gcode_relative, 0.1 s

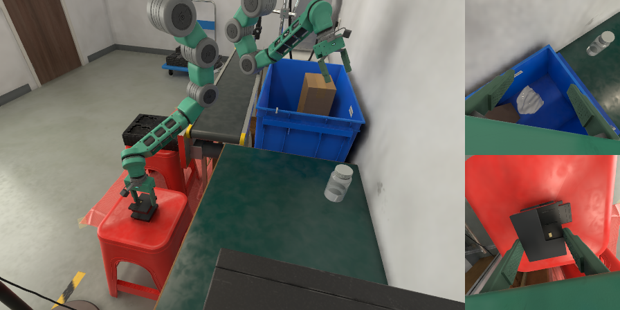R -31 -461 574, 0 0 -100, -89 -45 0, 73. L 413 236 1080, 57 0 -82, -30 -93 -21, 104. Base. Camera 714 -800 1440, -48 61 -62, 77 64 4

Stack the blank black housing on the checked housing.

T1 G91 G1 X0.1 Y-0.4 Z-10.4 A0.0 B0.0 C0.0 S63.8
